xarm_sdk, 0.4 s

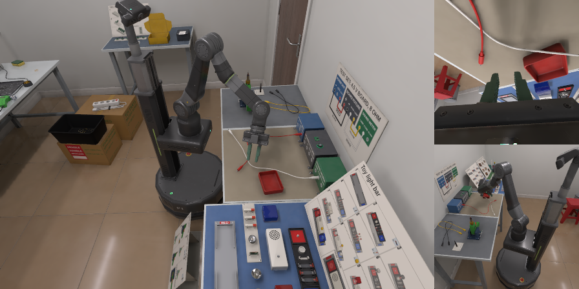R 494 -347 875, -6 -55 -83, 99 -13 1, 26. Base. Camera 562 -1129 1699, -21 70 -68, 97 23 -6
arm.set_servo_cartesian([493.6, -347.4, 874.5, 179.5, 33.6, 82.5])
arm.set_gripper_position(204)
base.move(0.0, 0.0, 0.0)

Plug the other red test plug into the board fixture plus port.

arm.set_servo_cartesian([452.9, -338.5, 871.8, 179.9, 33.8, 64.9])
base.move(0.1, 0.0, 0.0)
